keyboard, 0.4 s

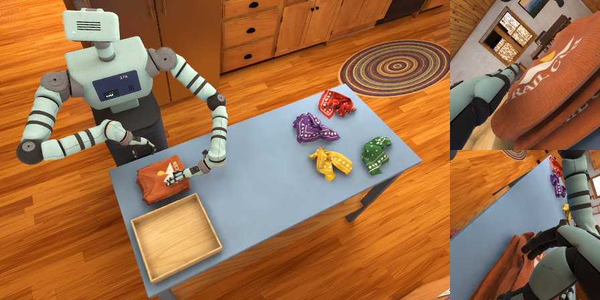R -335 1146 760, 9 96 -25, 94 1 34, 60, tips 13 3 104, 17 75 105, 4 75 105. L -155 1217 652, -40 89 -21, 79 46 41, 23, tips 44 -88 63, 23 -119 82, 4 -129 86. Base. Camera 2098, 2 82 57, 100 -3 0

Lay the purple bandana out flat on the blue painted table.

L> r12 s1 thumb 1 0 0
